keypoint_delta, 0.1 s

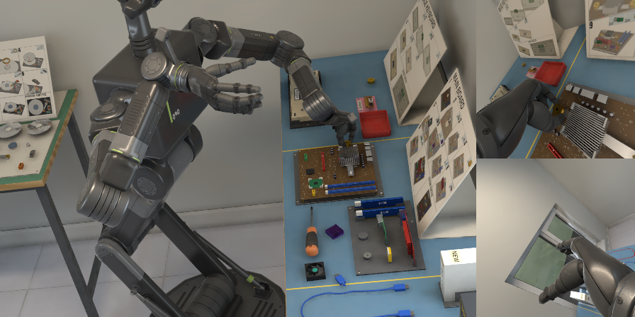R -96 784 1345, 100 -1 6, 6 5 -100, 96, tips 15 -12 123, 21 106 124, 4 106 125, -13 107 122, -28 104 102. L 115 1387 1907, 0 100 0, -61 0 -79, 11, tips 16 -28 124, 16 -63 125, 6 -43 67, -10 -40 60, -21 -40 54. Base. Camera 1435, -10 59 80, 99 16 0

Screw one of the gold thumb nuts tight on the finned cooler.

R500500500 L502500501499499512496500485t500489498i502511497m500500498r500499498l500499499 B500500500
